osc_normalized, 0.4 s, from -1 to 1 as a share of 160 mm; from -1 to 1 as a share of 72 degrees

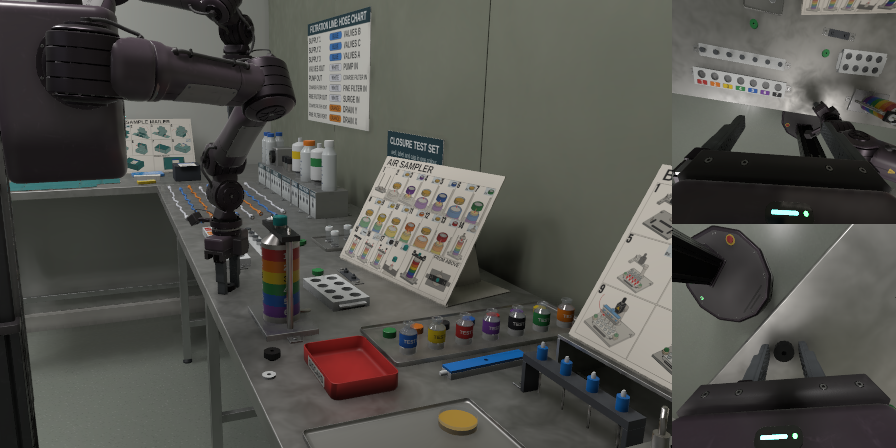R 351 103 13, 0 0 -100, 73 68 0, 41. L 435 272 366, 0 0 -100, 0 -100 0, 110. Base. Camera 22 -1150 454, 42 88 -23, 90 -43 1

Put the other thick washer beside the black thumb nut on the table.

[-0.005, 0.001, 0.057, 0.000, 0.000, 0.000, 0.19, 0.000, 0.000, 0.000, 0.000, 0.000, 0.000, -1.00, 0.000, 0.000, 0.000]
